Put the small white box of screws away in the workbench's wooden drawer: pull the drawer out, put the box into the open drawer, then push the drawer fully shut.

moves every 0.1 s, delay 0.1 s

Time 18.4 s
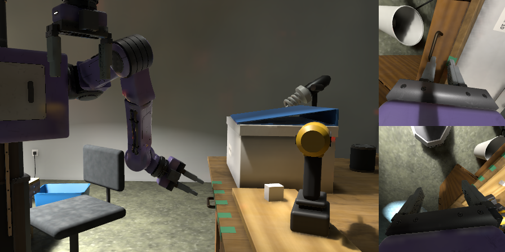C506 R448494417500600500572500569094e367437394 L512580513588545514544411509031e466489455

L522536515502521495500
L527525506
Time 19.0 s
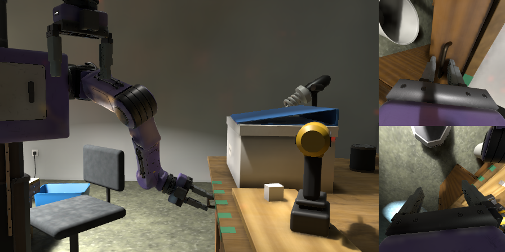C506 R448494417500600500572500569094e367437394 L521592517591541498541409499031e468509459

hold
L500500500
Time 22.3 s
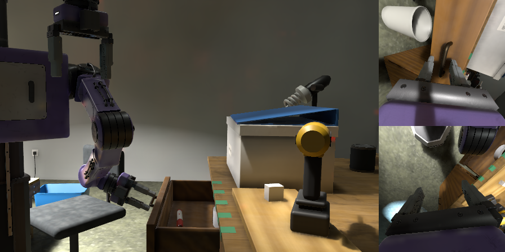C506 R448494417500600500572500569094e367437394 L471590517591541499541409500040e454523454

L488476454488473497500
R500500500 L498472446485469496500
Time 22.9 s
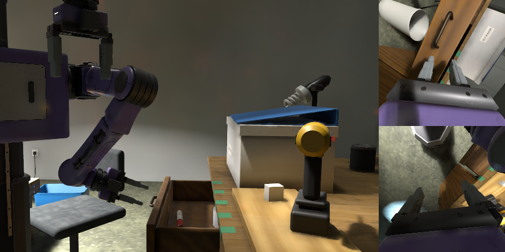C506 R448494417500600500572500569094e367437395 L470577495587539532527411536040e473487462

L538465455474479500500
L549474460470483503500
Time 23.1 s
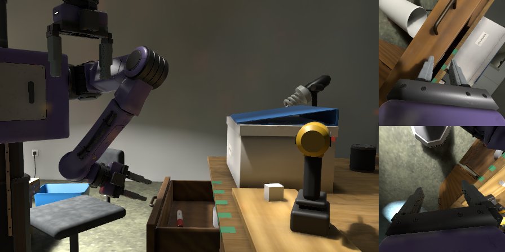C506 R448494417500600500572500569094e367437395 L474571487582542538520416550040e478476470

L557482465467487506500
L563489471464491509500e525471605
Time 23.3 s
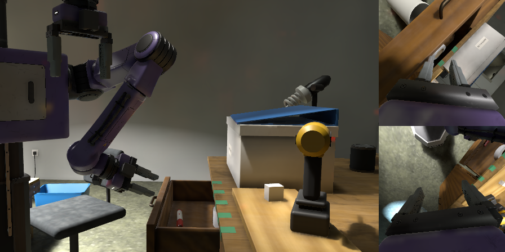C506 R448494417500600500572500569094e367437394 L482567481577550539515425565040e483468483

L566492474463494511500e519487616
L567493477463495512500e510504620
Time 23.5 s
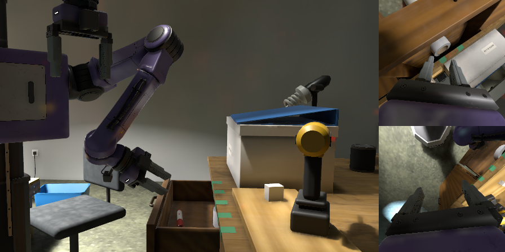C506 R448494417500600500572500569094e367437394 L492565476573561532515440579040e487464501

L567492477465495513500e501519613
L567491477467494513500
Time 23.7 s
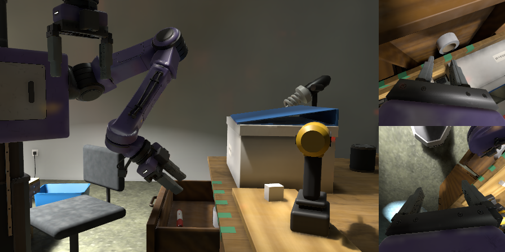C506 R448494417500600500572500569094e367437394 L503564473567571521516459590040e487465520

L566488477471493514500
L565486477476491514500
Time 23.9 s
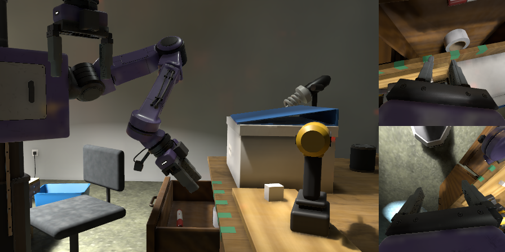C506 R448493417500600500572500569094e367437394 L513562469561579510515476596040e486470533

L564482476482488514500
L563480474487485514500
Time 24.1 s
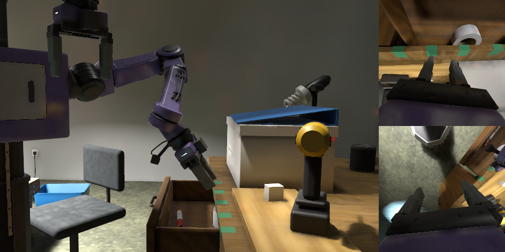C506 R448493417500600500572500569094e367437394 L524560465554584502511490599040e486473537

L561477472491483514500
L558475470494481513500
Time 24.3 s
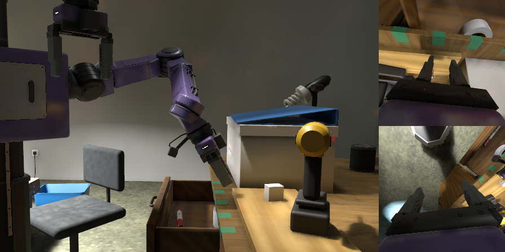C506 R448493417500600500572500569094e367437394 L534557462547588501503497600040e487472532

L551476472497482511500
L541479475498484508500
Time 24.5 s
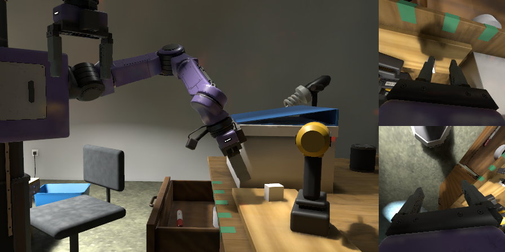C506 R448494417500600500572500569094e367437394 L543553457540591503492500600040e489470524

L527485482499489506500
L515491489
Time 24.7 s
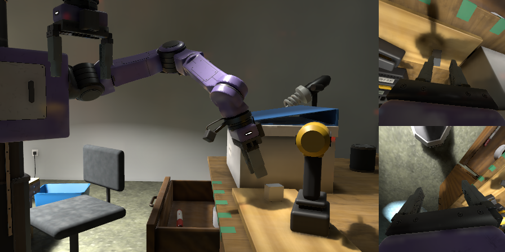C506 R448494417500600500572500569094e367437394 L550550453535593506484500599040e489470516

hold
hold
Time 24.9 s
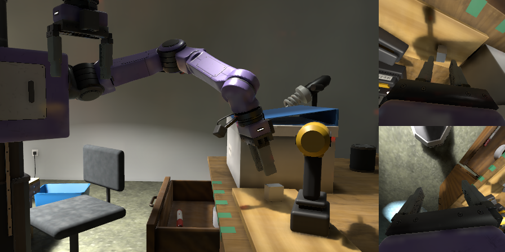C506 R448494417500600500572500569094e367437394 L552548452533594507481500598040e490470514

hold
hold
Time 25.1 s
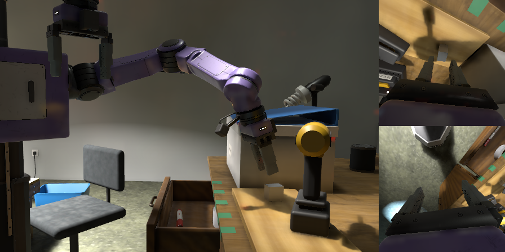C506 R448493417500600500572500569094e367437394 L553548452533594507480500598040e490470514

L503509501500499499512
L507517502
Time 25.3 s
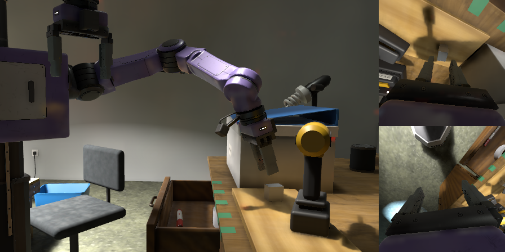C506 R448494417500600500572500569094e367437394 L553549452533594507480500598041e490470514

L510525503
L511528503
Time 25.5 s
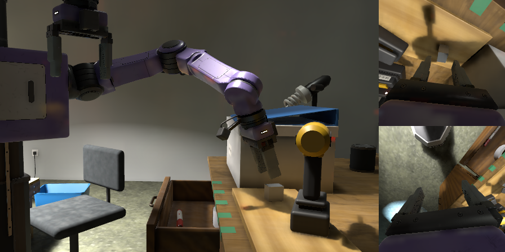C506 R448494417500600500572500569094e367437394 L554552452534594507479500598052e490472513

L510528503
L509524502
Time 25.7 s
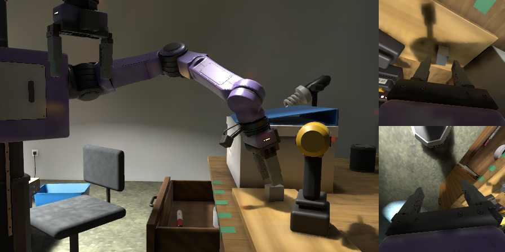C506 R448494417500600500572500569094e367437394 L556557453534594507479500598052e491475511

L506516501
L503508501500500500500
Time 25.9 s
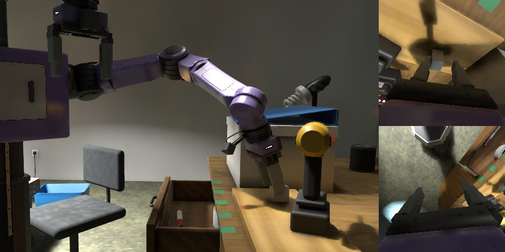C506 R448494417500600500572500569094e367437394 L557560453534594507479500598052e491476510

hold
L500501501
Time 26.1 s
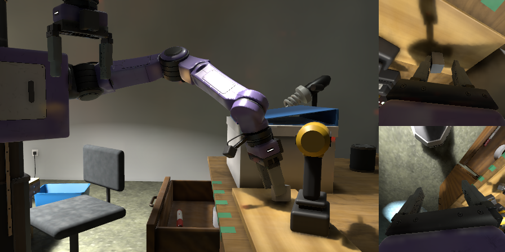C506 R448494417500600500572500569094e367437394 L558561453534594507479500598052e491477510

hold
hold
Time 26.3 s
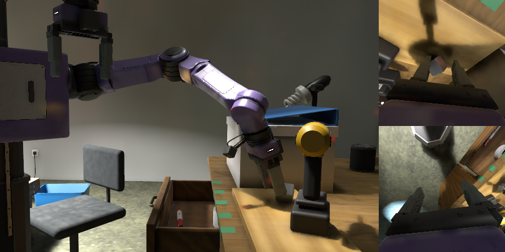C506 R448493417500600500572500569094e367437394 L558561453534594507479500598052e491477510

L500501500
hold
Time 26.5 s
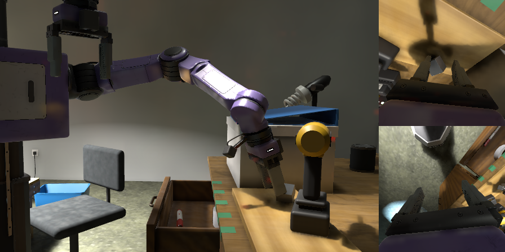C506 R448493417500600500572500569094e367437394 L558561453534594507479500598052e491477510

hold
L500502499
L499503498
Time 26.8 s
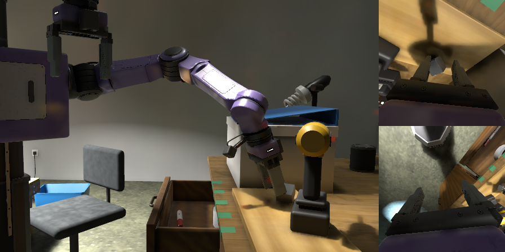C506 R448493417500600500572500569094e367437394 L558561453534594507479500598052e491477510

L498504496
L498505495
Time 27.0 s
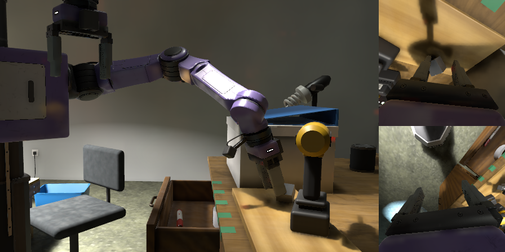C506 R448493417500600500572500569094e367437394 L557561452534594507479500598052e491477510

L497506495
L498507495
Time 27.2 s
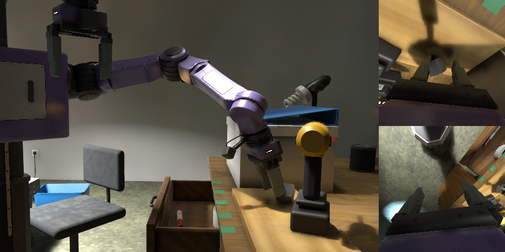C506 R448493417500600500572500569094e367437394 L557562451534594507480500598052e491477509

L498508495
L498505494
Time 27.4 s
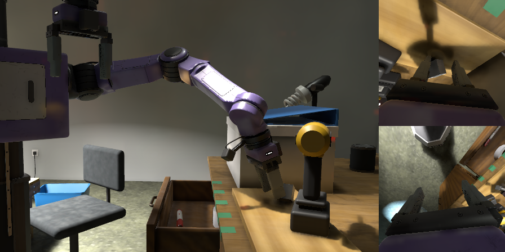C506 R448494417500600500572500569094e367437394 L557563451534594507479500598052e492478508

L497502493
L496500493
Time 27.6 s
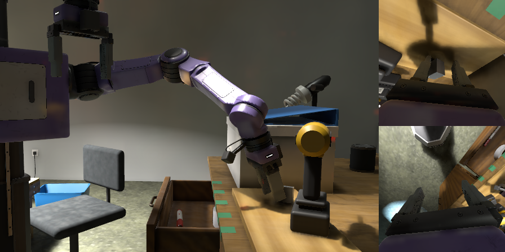C506 R448494417500600500572500569094e367437394 L556564450534594507479500598052e492478507

L496499493
L496499493
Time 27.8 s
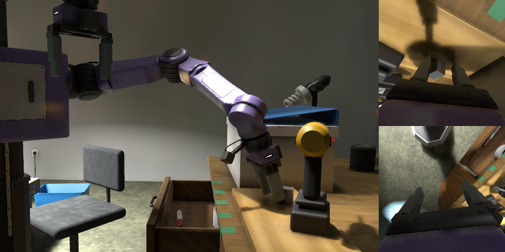C506 R448493417500600500572500569094e367437394 L556564449534594507479500598052e491478506

hold
L498499497
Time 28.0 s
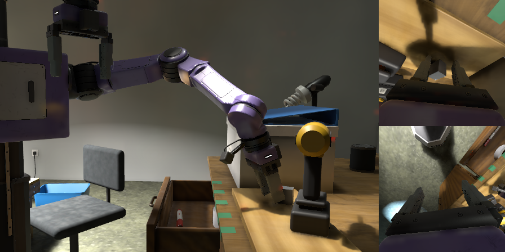C506 R448494417500600500572500569094e367437394 L555564448534594507479500598052e491478506

hold
hold
